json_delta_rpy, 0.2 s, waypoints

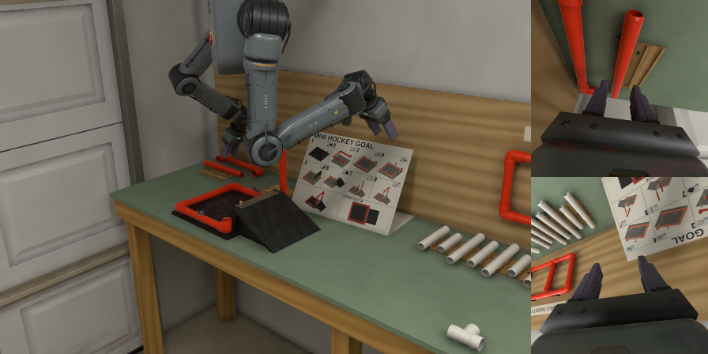R 429 -87 357, 52 22 -83, -39 92 0, 64. L -21 614 101, -28 38 -88, -80 -60 0, 40. Base. Camera -176 -1722 873, 12 93 -36, 99 -15 -4

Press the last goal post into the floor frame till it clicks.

{"right": {"position": {"x": -0.7, "y": 0.0, "z": -0.5}, "rotation": {"roll": 0.3, "pitch": 0.7, "yaw": -0.3}}, "left": {"position": {"x": -13.1, "y": 16.0, "z": -36.3}, "rotation": {"roll": 0.1, "pitch": -0.1, "yaw": 0.1}}, "base": {"forward": 0.3, "left": -0.1, "turn_left": 0.0}}
